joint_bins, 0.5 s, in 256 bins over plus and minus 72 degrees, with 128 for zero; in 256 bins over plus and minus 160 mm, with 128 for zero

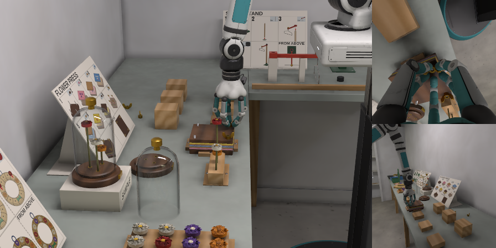R joints -13 42 126 1 11 -88, 435 90 73, 0 0 -100, -19 98 0, 22, tips 0 -19 146, 19 -7 147, 11 16 147, -11 15 147, -18 -5 146. Torso joints 864. Base. Camera 409 1856 730, 9 -93 -35, -100 -9 -1

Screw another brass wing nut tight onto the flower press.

129 128 127 129 129 226 36 128 128 128 128 129 128 128 128 128 128 128 128 128 127 128 128 128 128 128
